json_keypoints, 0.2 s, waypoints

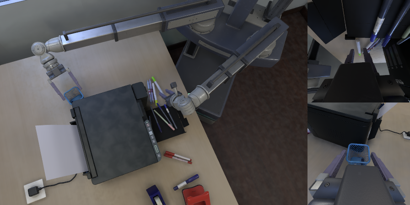R 717 -602 101, 40 76 -51, 88 -47 0, 80. L 499 -199 42, -39 -52 -76, 80 -59 0, 28. Camera 964 -131 1160, -33 -8 -94, -41 91 6
{"right": {"points": [668.8, -693.8, 162.0, 672.8, -578.9, 101.1, 761.2, -625.7, 100.8]}, "left": {"points": [545.3, -136.7, 133.3, 518.1, -213.7, 42.2, 479.5, -185.2, 42.3]}}

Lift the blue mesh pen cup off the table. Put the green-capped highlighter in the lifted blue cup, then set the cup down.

{"right": {"points": [678.5, -674.4, 153.7, 680.3, -564.7, 84.0, 768.6, -611.5, 84.3]}, "left": {"points": [540.0, -142.8, 127.0, 517.2, -213.4, 29.6, 478.6, -184.9, 29.8]}}
